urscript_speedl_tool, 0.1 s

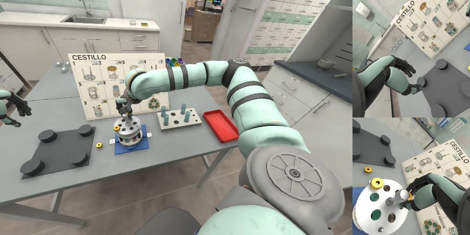R -172 381 369, 0 100 -1, -83 1 56, 22, tips 13 22 105, 20 57 105, 6 57 105. L -417 293 244, 0 100 0, 30 0 -95, 29, tips 12 -19 104, 20 -61 105, 5 -61 105. Base. Camera 495, 7 71 70, 100 -9 0

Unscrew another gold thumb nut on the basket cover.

speedl(in_tool([0.005, 0.000, -0.005, 0.00, 0.01, 0.19]), a=5) # right
rq_move(184) # right
set_thumb([0.000, 0.000, 0.000]) # right
set_index([0.000, 0.000, 0.000]) # right
set_middle([0.000, 0.000, 0.000]) # right
speedl(in_tool([-0.005, 0.001, 0.001, 0.00, 0.00, 0.00]), a=5) # left
rq_move(161) # left
set_thumb([0.000, 0.000, 0.000]) # left
set_index([0.000, 0.000, 0.000]) # left
set_middle([0.000, 0.000, 0.000]) # left
set_base([0.000, 0.000, 0.00])
